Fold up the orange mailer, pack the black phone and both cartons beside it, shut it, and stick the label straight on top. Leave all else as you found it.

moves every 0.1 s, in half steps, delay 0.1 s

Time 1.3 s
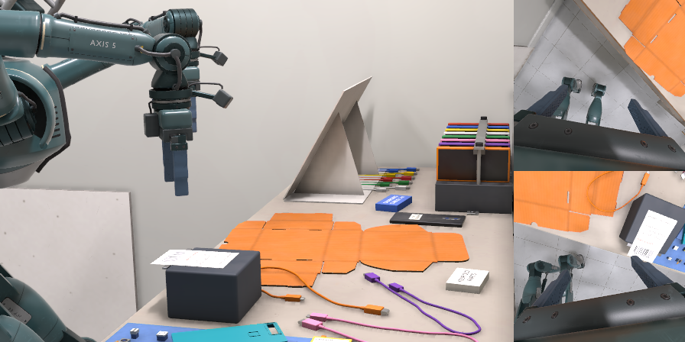C511 R462569574499600500526500403110e392503550 L458560674500600501526501403110e422514739

hold
R500494500 L500494500
R500480500e500482500 L500480500e500482500
R500462500e500464500 L500464500e500464500
R500452500e500454500 L500452500e500452500
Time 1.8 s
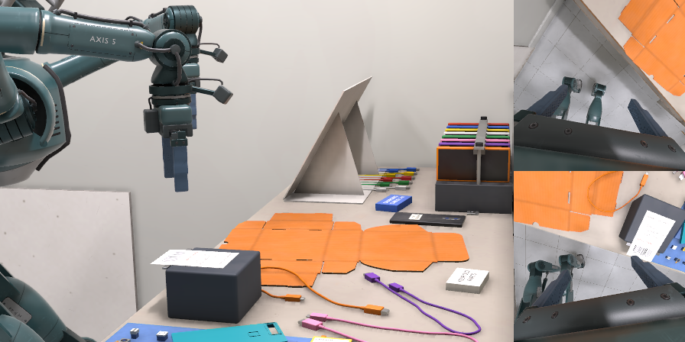C511 R462566574499600500526500403110e392502550 L458557675500600501526501403110e422513739

R500450500e500454500 L500450500e498452499
R500454500e500454500 L500452500e500454500
R500464500e501456498 L500464500e502460501
Re503474499 L500484500e501476503
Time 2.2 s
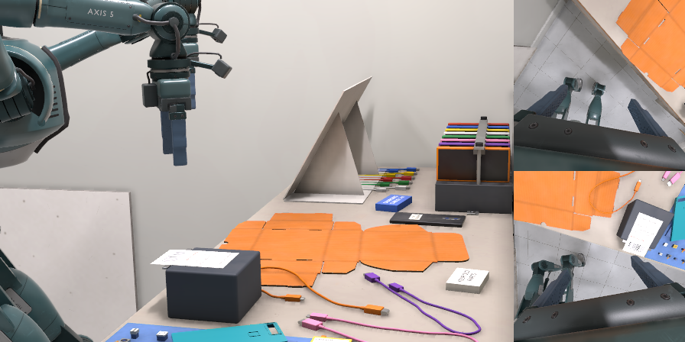C511 R462556574500600500526500403110e392493550 L458547674500600501526501403110e422503739

R500498500 Le502496501
L500502500
hold
hold
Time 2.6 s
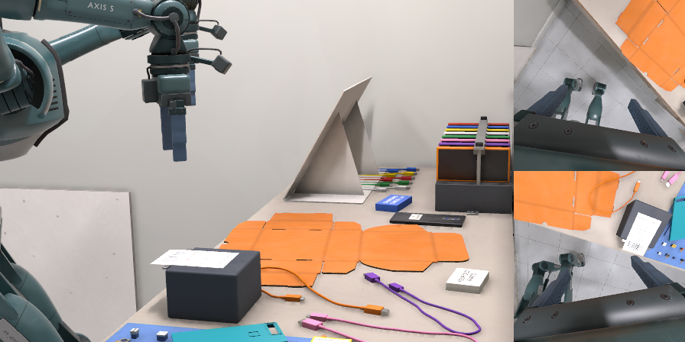C511 R462555574499600500526500403110e392489550 L458546675500600501526501403110e422500740

hold
B504497494
B511490483
B519482468
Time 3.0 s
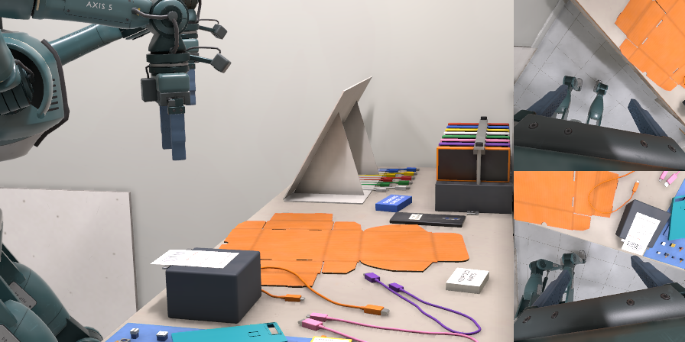C511 R462554572500600500525500403110e392489550 L459545673500600500525500403110e423500739

B526475456
B532469446
B536465440
B538463437
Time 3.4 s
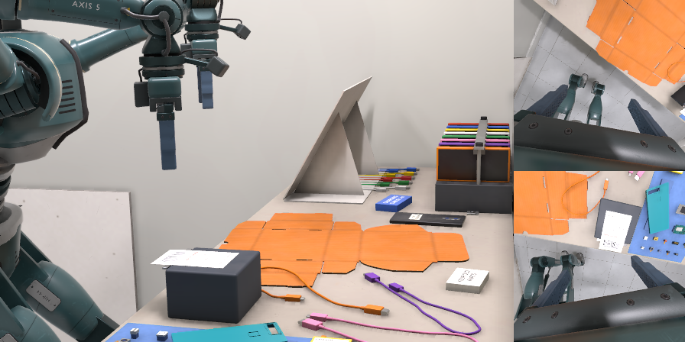C511 R462555551500600500512500401110e390489539 L472546651500600500512500401110e443500724

B537463437
B535465440
B531470446
B526476456
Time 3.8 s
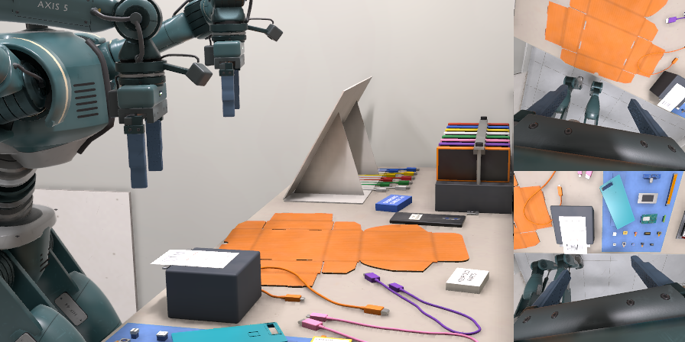C511 R458555522500600501494501400110e384489523 L486546619500600501494501400110e470500695

B519482468
B511490482
hold
hold
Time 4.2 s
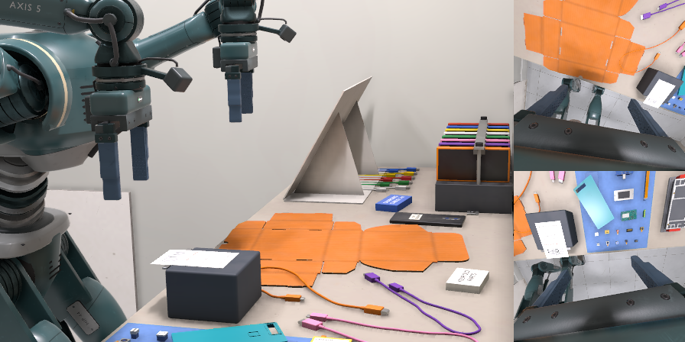C511 R454555509500600501486501401110e380489515 L490546603500600501486501401110e482500678

hold
hold
hold
hold
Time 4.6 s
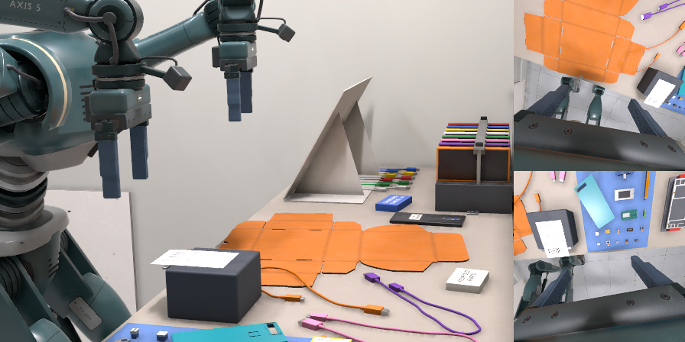C511 R454555510500600501486500401110e380489516 L490546604500600501486501401110e482500678

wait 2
L503500497499502497500
L511500494493504495500
L520502487491508490500
L531502482486514486500
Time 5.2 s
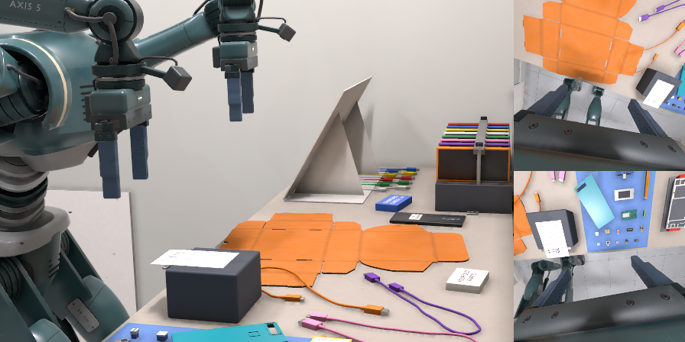C511 R454555510500600501486500401110e380489516 L491546604502600499485499401110e482500678

L538500476484518481500
L548494472480522475500
L557490467478528469500
L562482463476532462500e504500523
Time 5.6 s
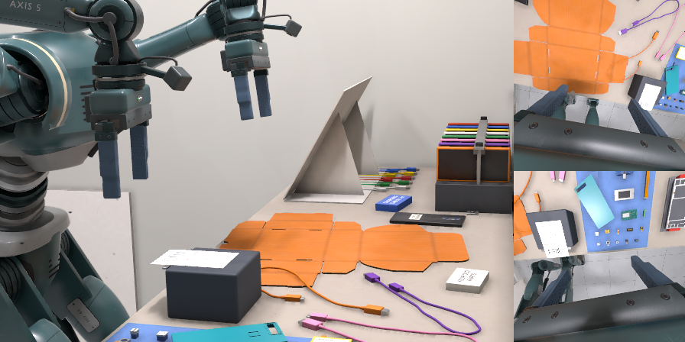C511 R454555510500600500486500401110e380489516 L498546599514598487472491404110e483502680

L566474460475538455500e503498525
L570462459476542447500
L570448459477548439500
L568434459481552430500
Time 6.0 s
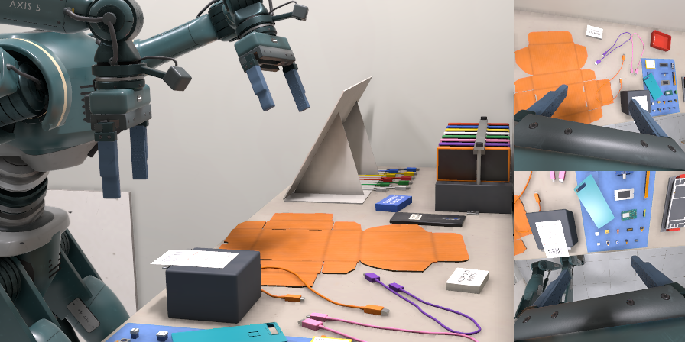C511 R454555510500600501486500401110e380489516 L512540591536586464444489418110e484502685

L558420459485556420500
L545408462489558409500
L528398468495560401500
L506396474499560394500
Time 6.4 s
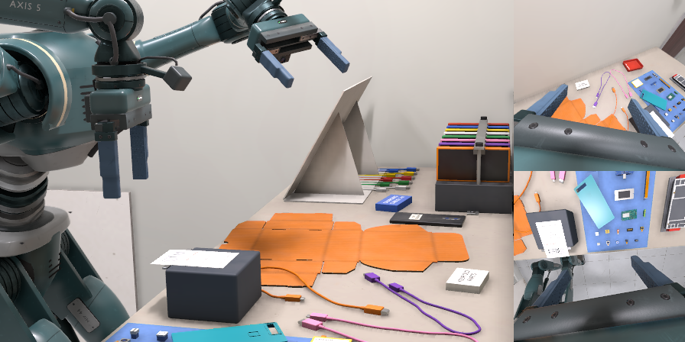C511 R454555510500600501486500401110e380489516 L524525582555554436418521446110e485503691

L482396480504560387500
L457406485507560380500
L432420492512558373500
L409444500514556370500
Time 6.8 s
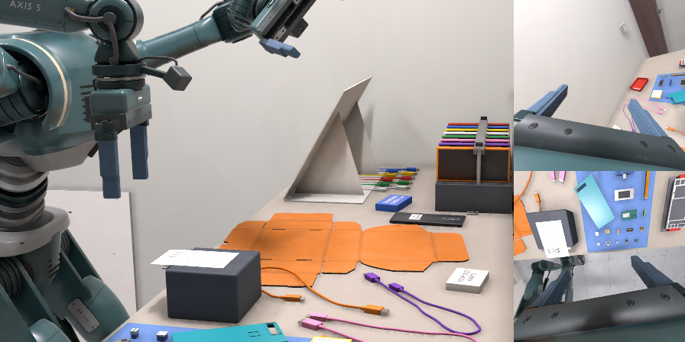C511 R454555510500600501486500401110e380489516 L521504578548512413444581481110e485503700

L392468511514556368500
L384500520517556367500
L383528533517556367500
L385558544517558367500e493508538
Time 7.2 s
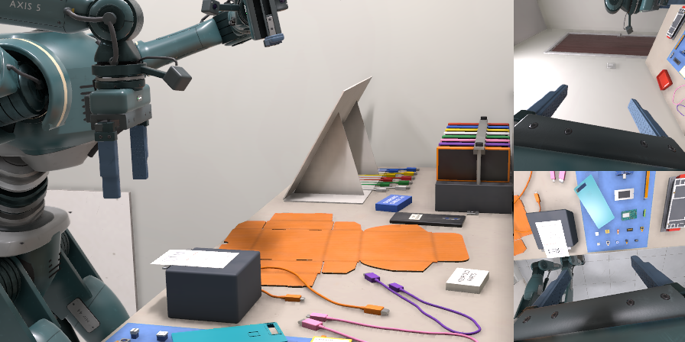C511 R454555510500600501486500401110e380489516 L500497579509494401531595497110e484505708

L395584557517558371500e491506537
L411602570520560376500e491508537
L432618583521562383500e491512537
L454626592523564390500e490510535
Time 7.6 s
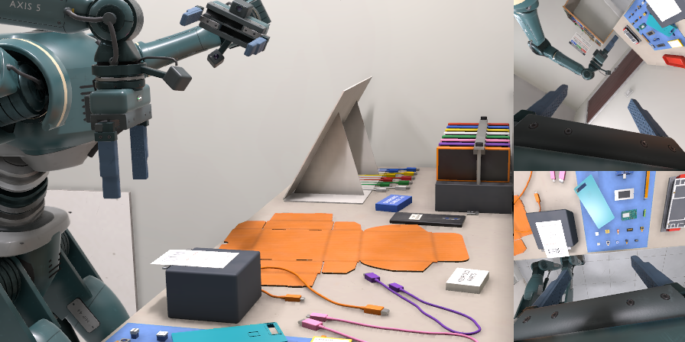C511 R454555510500600501486501401110e380489516 L478512591471517406591535478110e483507717

L473628599526564398500e489508532
L492624607528564408500e490508530
L509614611531562418500e489504528
L524602613532558425500e488506530
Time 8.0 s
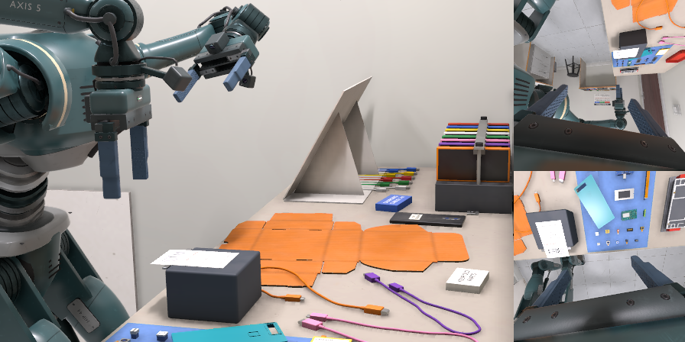C511 R454555510500600501486501401110e380489516 L472538612460559430575476438110e480509724

L535586611533556434500e488502523
L541570607536552443500e491506522
L541556601536546452500e491502516
L540544594534540460500e491504518
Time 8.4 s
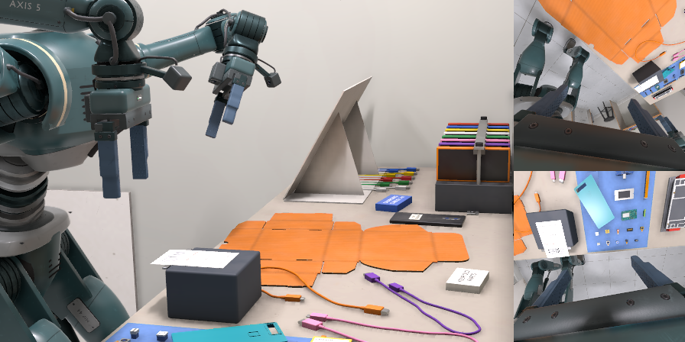C511 R454555510500600501486500401110e380489516 L478557635474588461528468409110e478511730

L539530585531534465500e491504516
L537522575528528473500e493504512
L529514561526524478500e495500507
L524510548521518485500e496498505
